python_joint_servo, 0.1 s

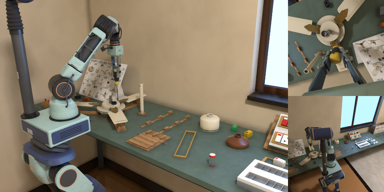R joints 20 41 63 82 -36 80 -131, 532 172 255, -2 -1 -100, 8 100 -1, 31. Torso joints 322. Base. Camera -651 -1167 689, 69 65 -31, 67 -74 -3
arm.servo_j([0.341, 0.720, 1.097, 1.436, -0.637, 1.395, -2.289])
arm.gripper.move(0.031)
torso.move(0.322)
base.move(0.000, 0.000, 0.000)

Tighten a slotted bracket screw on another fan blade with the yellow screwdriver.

arm.servo_j([0.306, 0.669, 0.997, 1.440, -0.550, 1.356, -1.858])
arm.gripper.move(0.022)
